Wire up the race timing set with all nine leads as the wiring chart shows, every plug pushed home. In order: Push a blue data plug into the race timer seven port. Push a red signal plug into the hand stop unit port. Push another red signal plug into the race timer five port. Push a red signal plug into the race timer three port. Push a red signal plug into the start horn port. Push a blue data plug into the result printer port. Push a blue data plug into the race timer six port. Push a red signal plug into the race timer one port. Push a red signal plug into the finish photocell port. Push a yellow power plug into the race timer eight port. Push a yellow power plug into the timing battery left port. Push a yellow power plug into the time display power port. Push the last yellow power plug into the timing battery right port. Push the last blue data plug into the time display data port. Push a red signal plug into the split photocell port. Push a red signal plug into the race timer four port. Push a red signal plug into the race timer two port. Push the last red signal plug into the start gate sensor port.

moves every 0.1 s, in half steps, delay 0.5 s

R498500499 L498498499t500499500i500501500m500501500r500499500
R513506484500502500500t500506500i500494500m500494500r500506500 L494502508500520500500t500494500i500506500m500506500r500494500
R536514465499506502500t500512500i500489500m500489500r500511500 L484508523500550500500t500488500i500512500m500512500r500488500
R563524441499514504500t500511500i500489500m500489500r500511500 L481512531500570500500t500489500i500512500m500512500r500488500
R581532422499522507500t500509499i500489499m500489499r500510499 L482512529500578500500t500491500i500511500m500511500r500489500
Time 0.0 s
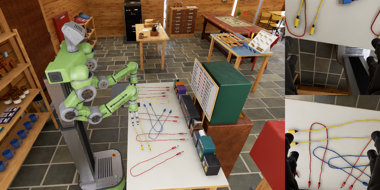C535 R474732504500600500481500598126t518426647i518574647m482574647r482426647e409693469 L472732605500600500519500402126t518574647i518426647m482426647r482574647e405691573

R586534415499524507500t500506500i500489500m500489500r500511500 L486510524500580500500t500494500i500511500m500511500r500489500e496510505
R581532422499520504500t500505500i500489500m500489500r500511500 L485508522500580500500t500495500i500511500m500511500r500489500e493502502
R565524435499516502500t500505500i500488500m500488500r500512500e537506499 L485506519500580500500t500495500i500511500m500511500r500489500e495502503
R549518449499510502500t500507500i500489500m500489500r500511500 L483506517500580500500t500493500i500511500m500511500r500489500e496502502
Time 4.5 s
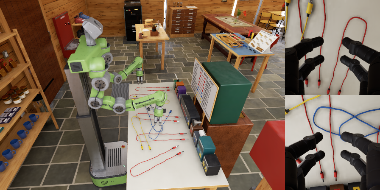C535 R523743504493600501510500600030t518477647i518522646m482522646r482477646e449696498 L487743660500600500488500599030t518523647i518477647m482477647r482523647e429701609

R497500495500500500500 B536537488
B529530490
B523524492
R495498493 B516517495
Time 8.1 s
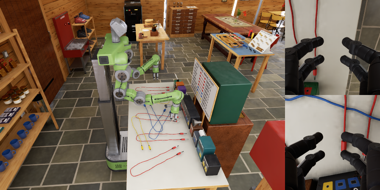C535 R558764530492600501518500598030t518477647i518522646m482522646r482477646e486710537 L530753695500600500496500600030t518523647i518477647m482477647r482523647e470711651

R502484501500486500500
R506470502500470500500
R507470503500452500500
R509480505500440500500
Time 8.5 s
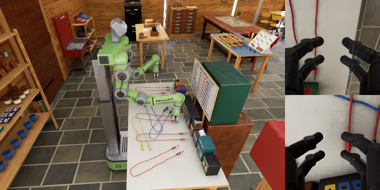C535 R560767529493600501518500598030t518477647i518522646m482522646r482477646e488711536 L530753695500600500496500600030t518523647i518477647m482477647r482523647e470711651

R508488506500434500500
R508492506500434500500
R509496505500434500500
R509494505500434497500
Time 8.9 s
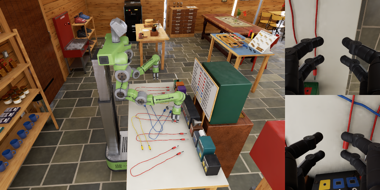C535 R561763529493600500504500600030t518477647i518522646m482522646r482477646e489710536 L530753695500600500496500600030t518523647i518477647m482477647r482523647e470711651

R506496505501434498500
R506498505500434500500 L498498499
R507496503500432500500
R507498503500432500500
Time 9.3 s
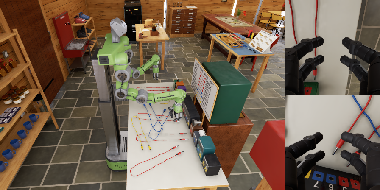C535 R563761530493600497458500591030t518477647i518522646m482522646r482477646e491706537 L530753695500600500496500600030t518523647i518477647m482477647r482523647e470711651

R507498503498434499500e500486503 Le502502501
R509498505498434499500
R506498505500434500500
R506500505500434500500
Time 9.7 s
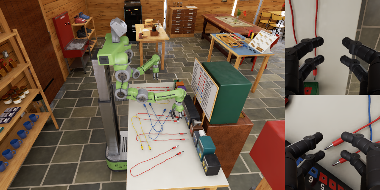C535 R565760531496600494421500561030t518477647i518522646m482522646r482477646e491704538 L530753695500600500496500600030t518523647i518477647m482477647r482523647e470711651

R507500503500434500500
R507500503500434500500
R507500503501434498500
R506500502501434498500
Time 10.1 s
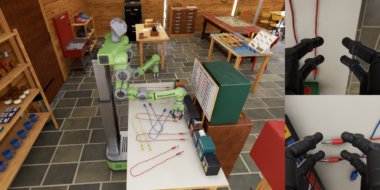C535 R568760532499600492401500517030t518477647i518522646m482522646r482477646e491702538 L530753695500600500496500600030t518523647i518477647m482477647r482523647e471711651

R506502502500434500500
R507502503500434500500
R509504505500432500500
R507506503500432500500
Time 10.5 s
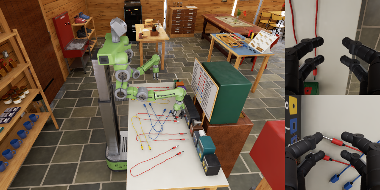C535 R570760533503600493407500464030t518477647i518522646m482522646r482477646e491700539 L530753695500600500496500600030t518523647i518477647m482477647r482523647e470711651

R507510503500434500500
R507512503500436500500
R506522502501448498500
R503526500501462498500e504500498 Le502502501
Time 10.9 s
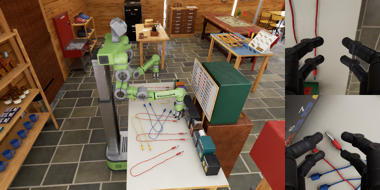C535 R572761534505600495430500429030t518477647i518522646m482522646r482477646e491700539 L530753695500600500496500600030t518523647i518477647m482477647r482523647e470711651

R498520499500480500500
hold
R497500500
hold
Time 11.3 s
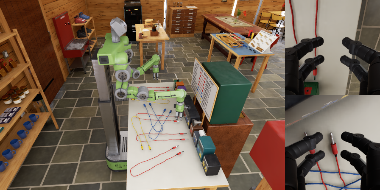C535 R574764535506600498470500405030t518477647i518522646m482522646r482477646e492699538 L530753695500600500496500600030t518523647i518477647m482477647r482523647e470711651

R497496500500504500500
R496482499500514500500
R492468501500530500500
R489470501501546498500
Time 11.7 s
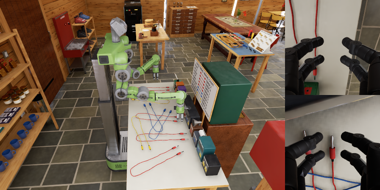C535 R574767535507600499482500402030t518477647i518522646m482522646r482477646e493699538 L530753695500600500496500600030t518523647i518477647m482477647r482523647e471712651

R486480502500560500500
R486488502500566500500
R486492502500566500500
R486496502500566500500
R486496502500566500500
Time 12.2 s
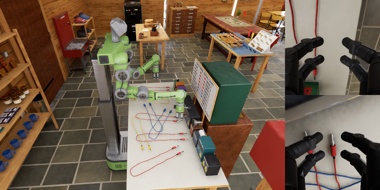C535 R573763535507600498468500405030t518477647i518522646m482522646r482477646e491698538 L530753695500600500496500600030t518523647i518477647m482477647r482523647e471712651

R487496503500568500500
R487498503502568501500
R489498501500566500500
R487498500500566500500
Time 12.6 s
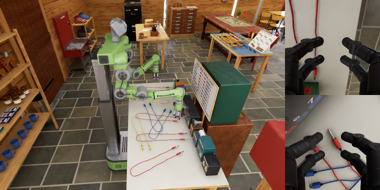C535 R570761536505600495429500430030t518477647i518522646m482522646r482477646e490700539 L530753695500600500496500600030t518523647i518477647m482477647r482523647e471712651

R487498500500566500500
R489498501500566500500
R489498501500566500500e503500500 Le502502501
R487500500502566501500
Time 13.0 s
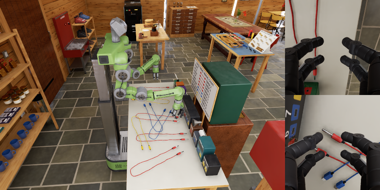C535 R568760536503600493406500466030t518477647i518522646m482522646r482477646e489701539 L530753695500600500496500600030t518523647i518477647m482477647r482523647e471712651

R487500500502566501500
R487500500500566500500
R489500501500568500500
R489500501500568500500
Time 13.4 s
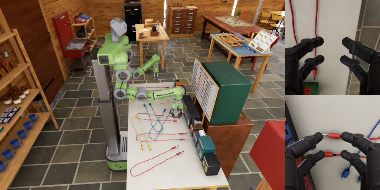C535 R566760536500600493401501513030t518477647i518522646m482522646r482477646e489703540 L530753695500600500496500600030t518523647i518477647m482477647r482523647e471712651

R487500500500566500500
R486502502500566500500
R486506502500566500500
R486508502500566500500
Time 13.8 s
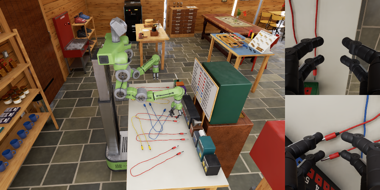C535 R564760537496600494418500558030t518477647i518522646m482522646r482477646e489704540 L530753695500600500496500600030t518523647i518477647m482477647r482523647e471712651

R487508500501566498500
R487512500501564498500
R490522500500552500500
R493530499502538501500
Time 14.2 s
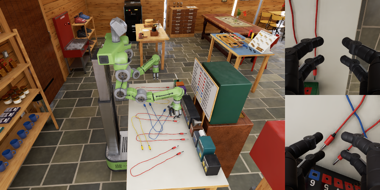C535 R561761537494600497455500589030t518477647i518522646m482522646r482477646e488706539 L530753695500600500496500600030t518523647i518477647m482477647r482523647e471712651

R496520499502520501500
R498506499
hold
hold
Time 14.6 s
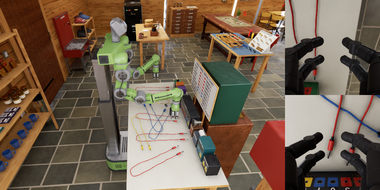C535 R559763538494600500501500600030t518477647i518522646m482522646r482477646e486710539 L530753695500600500496500600030t518523647i518477647m482477647r482523647e471712651

R502508501t500504499i500498500m500498500r500503500
R504518501t500506498i500494498m500494498r500506498
R506524499t500518493i500476491m500476491r500524491
R504524498498500499500t500502499i500497499m500497499r500503499
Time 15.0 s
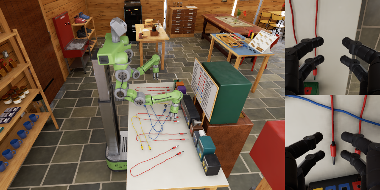C535 R558767538493600502518500598030t518477647i518522646m482522646r482477646e486713538 L530753695500600500496500600030t518523647i518477647m482477647r482523647e471712651

R501526498t500511496i500484494m500484494r500516494
R497524500t500492504i500511505m500511505r500489505
R497518500
R496518499m500511504r500489504
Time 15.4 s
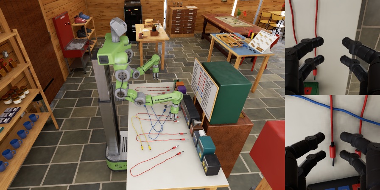C535 R559769538493600502518500598022t518481646i518519646m482519645r482481646e486714539 L530753695500600500496500600030t518523647i518477647m482477647r482523647e471712651

R498510499m500507502r500493502
Rr500494502
Rt500499500m500507502r500493502
Rr500493503
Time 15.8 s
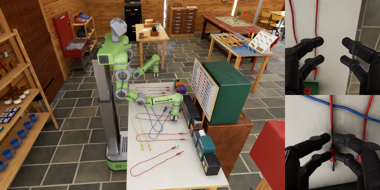C535 R560774538494600501518500598007t518487644i518510644m482511644r482489644e487715539 L530753695500600500496500600030t518523647i518477647m482477647r482523647e471712651

Rt500501500i500499500m500507503
R498508496t500505500i500495500m500499502r500501502
R498510496502500504500r500502501
R497512495t500505500i500495500m500497501r500503501
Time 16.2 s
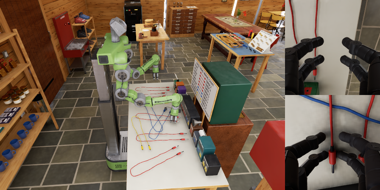C535 R560775538494600501518500598022t518481647i518519647m482516645r482484645e486716539 L530753695500600500496500600030t518523647i518477647m482477647r482523647e471712651

Rt500505500i500495500m500496500r500504500
Rt500505500i500495500m500495500r500504500
Rt500505500i500495500r500504500
Rt500505500i500494500r500504501
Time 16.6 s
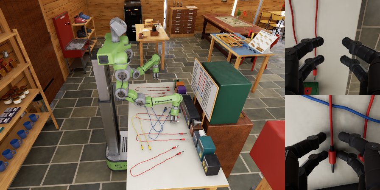C535 R560775538494600501518500598017t518484647i518517647m482516646r482484646e487716539 L530753695500600500496500600030t518523647i518477647m482477647r482523647e471712651

Rt500505500i500494500m500501500r500499500
Rt500504498i500493497m500493498r500506498
Rt500518490i500474485m500473487r500526487
Rt500529480i500459469m500457473r500541473
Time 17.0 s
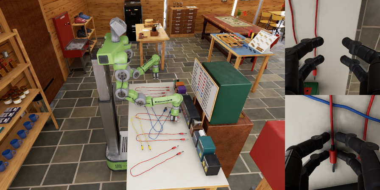C535 R560775538494600502518500598005t518490647i518511647m482515646r482487646e487716538 L530753695500600500496500600030t518523647i518477647m482477647r482523647e471712651

Rt500533476i500455461m500453466r500545466
Ri500457462
Rt500530478i500458463
hold
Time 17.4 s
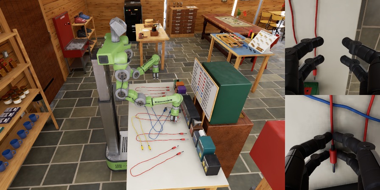C535 R560775538494600502518500598000t518493647i518507647m482514646r482488646e487716538 L530753695500600500496500600030t518523647i518477647m482477647r482523647e471712651

Ri500457463
hold
hold
hold
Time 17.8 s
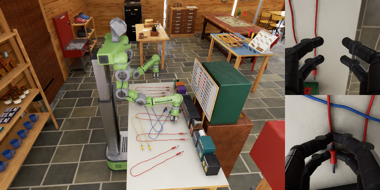C535 R560775538494600502518499598000t518497645i518505646m482512645r482490645e487716538 L530753695500600500496500600030t518523647i518477647m482477647r482523647e471712651

R494476495
R496444489499504504500
R502434466499510502500
R501450442499518502500
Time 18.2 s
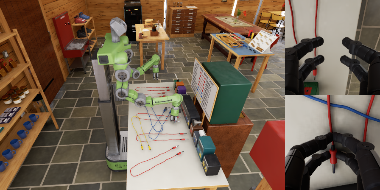C535 R560775538494600502518499598000t518496645i518505646m482512645r482490645e487716538 L530753695500600500496500600030t518523647i518477647m482477647r482523647e471712651

R500474423500526500500
R504490416500530500500
R503498413499530502500
R504502416499528502500
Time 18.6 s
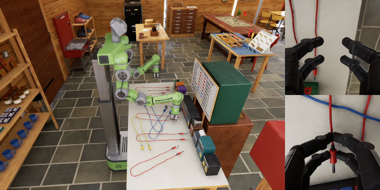C535 R560768536493600502520500598000t518496645i518505646m482512645r482490645e487714538 L531753695500600500496500600030t518523647i518477647m482477647r482523647e471712651

R503518423498524499500
R500538436498520499500
R499546463497512500500
R498546486
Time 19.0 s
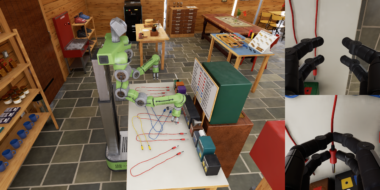C535 R561764520493600503538500593000t518496645i518505646m482512645r482490645e489711534 L530753695500600500496500600030t518523647i518477647m482477647r482523647e471712651

R497528497498500499500
R497510500
hold
hold
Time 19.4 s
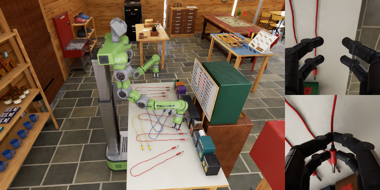C535 R561769506493600504552501585000t518496645i518505646m482512645r482490645e492712528 L530753695500600500496500600030t518523647i518477647m482477647r482523647e471712651

R497502500
hold
R498500499500500500500
Rt500530478i500457463
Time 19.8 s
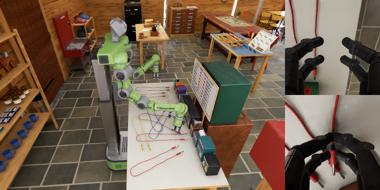C535 R561774505493600503553501585000t518496645i518505646m482512645r482490645e492714527 L530753695500600500496500600030t518523647i518477647m482477647r482523647e471712651

Rt500529478i500458463
Rt500528477i500459463
Ri500460463
Rt500526479i500461465m500456468r500543468
R499502502t500520485i500468475m500462476r500537476
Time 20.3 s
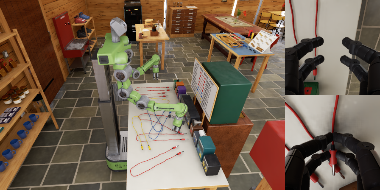C535 R561774505494600502553501585000t518496645i518505646m482512645r482490645e492715527 L530753695500600500496500600030t518523647i518477647m482477647r482523647e471712651

R499504504503500500500t500513491i500476484m500470484r500529484
R499504504t500507495i500485491m500478490r500521490
R499504502t500501499i500495498m500487496r500512496
Rt500496501i500504501m500495499r500504499
Rt500496501i500504502
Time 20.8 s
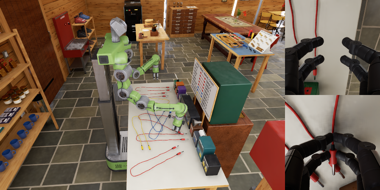C535 R561774505494600502553501585000t518496643i518505644m482512645r482490645e492715527 L530753695500600500496500600030t518523647i518477647m482477647r482523647e471712651

Rt500501499i500498499m500490496r500509497
Rt500505499i500493497m500487495r500512496
Rt500498500i500501499m500494497r500504498
Rt500487502i500514502m500505499r500494500
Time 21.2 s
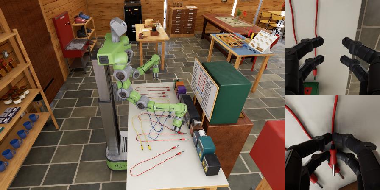C535 R561774505494600503553500585000t518493643i518505644m482513646r482489646e492715527 L530753695500600500496500600030t518523647i518477647m482477647r482523647e471712651

Rt500482503i500519503m500509500r500489501
Rt500487502i500516502m500510500r500488501
Rr500489501
Ri500503500m500503500r500492500
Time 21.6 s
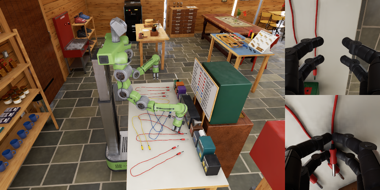C535 R562774505494600503553500585000t518493644i518506644m482513647r482489646e492715527 L530753695500600500496500600030t518523647i518477647m482477647r482523647e471712651

hold
hold
Rt500501500i500499500r500499500
Rr500502500
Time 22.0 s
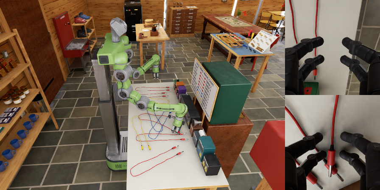C535 R562775505494600504553500585032t518476646i518523647m482523646r482478647e492715527 L530753695500600500496500600030t518523647i518477647m482477647r482523647e471712651

Rr500503500
R497490500500500497500r500503500
R497468500498500496500
R497452500497500495500
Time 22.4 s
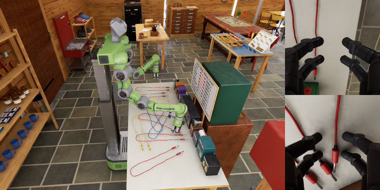C535 R561775505494600504553500585033t518476646i518524647m482523646r482473646e492715527 L530753695500600500496500600030t518523647i518477647m482477647r482523647e471712651

R499450502497500495500
R499462502498500496500
R500478500
hold
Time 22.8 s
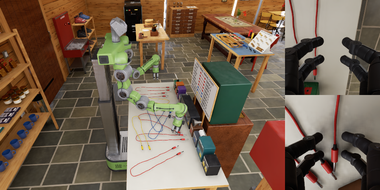C535 R562773505495600503553500585031t518477646i518523647m482523646r482476646e492715528 L530753695500600500496500600030t518523647i518477647m482477647r482523647e471712651

R498500499
hold
hold
R496484525500492500500
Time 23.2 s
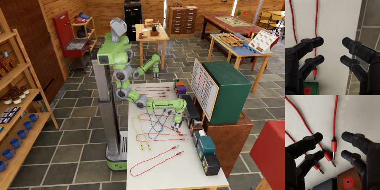C535 R562764506498600501553500585031t518477646i518523647m482523646r482477646e490713528 L530753695500600500496500600030t518523647i518477647m482477647r482523647e471712651

R494470549500480500500
R492474571500460500500
R493486579500444500500
R493496576500438500500
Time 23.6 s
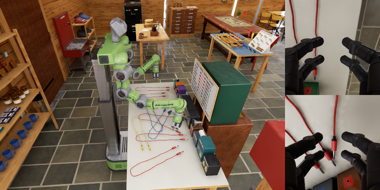C535 R562764506498600502553500585031t518477646i518523647m482523646r482477646e490713528 L530753695500600500496500600030t518523647i518477647m482477647r482523647e471712651

R493498569500436500500
R493500563500436500500
R494498559502436501500
R495498557502436501500
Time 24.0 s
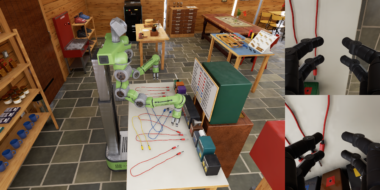C535 R561760518498600500529500596031t518477646i518523647m482523646r482477646e487712533 L530753695500600500496500600030t518523647i518477647m482477647r482523647e471712651

R495498557501436498500
R494500559501438498500
R492500561500438500500
R494498562500436500500
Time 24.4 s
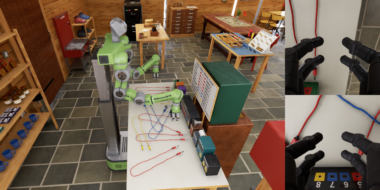C535 R560760531498600499489501599031t518477646i518523647m482523646r482477646e485711537 L530753695500600500496500600030t518523647i518477647m482477647r482523647e471712651

R493500566502436501500
R491508572502440501500
R492516573501446498500e499498520
R495528555501462498500e499504514
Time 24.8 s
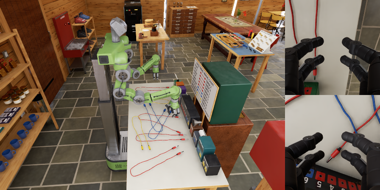C535 R559760545499600498441501581031t518477646i518523647m482523646r482477646e484710541 L530753695500600500496500600030t518523647i518477647m482477647r482523647e471712651

R496534530501480498500e501508508
R497526510500492500500
hold
hold
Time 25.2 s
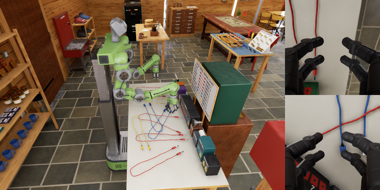C535 R558761560499600498413500548031t518477646i518523647m482523646r482477646e484709545 L530753695500600500496500600030t518523647i518477647m482477647r482523647e471712651

R498498499
R497502500503502500500t500502500i500497500m500498500r500502500
R493516502503506500500t500504500i500495500m500496500r500504500
R487534503503512500500i500495500r500504500
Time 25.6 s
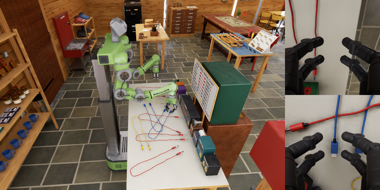C535 R557767564499600497408500540031t518477646i518523647m482523646r482477646e483710546 L530753695500600500496500600030t518523647i518477647m482477647r482523647e471712651

R489536501t500504500i500495500m500496500r500504500
R494528501t500504500i500495500m500496500r500504500
R498518499t500504500i500495500m500496500r500504500
R498514499t500504500i500495500m500496500r500504500
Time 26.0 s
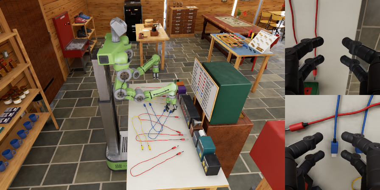C535 R557767564499600498409500540029t518478646i518522647m482523646r482477646e483710546 L530753695500600500496500600030t518523647i518477647m482477647r482523647e471712651

Rt500504500i500495499m500496500r500504500
Rt500504500i500495499m500496500r500505500
Rt500504500i500495500m500496500r500500501
Rt500504500i500496500m500501500r500499500
